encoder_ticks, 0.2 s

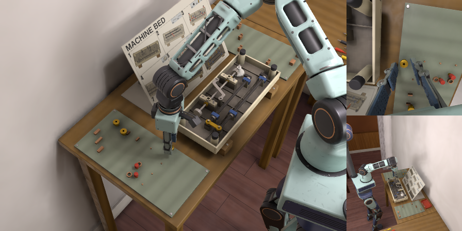R joints 46 62 64 118 -75 56 53, 452 30 42, 1 0 -100, -14 99 0, 36. Torso joints 441. Base. Camera 160 663 1093, 25 -56 -79, -92 -40 -1
2568,2758,2774,3393,1199,2680,2654,36,441,0,0,2048

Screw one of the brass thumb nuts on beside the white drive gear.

2559,2767,2757,3391,1184,2669,2663,36,442,0,0,2048
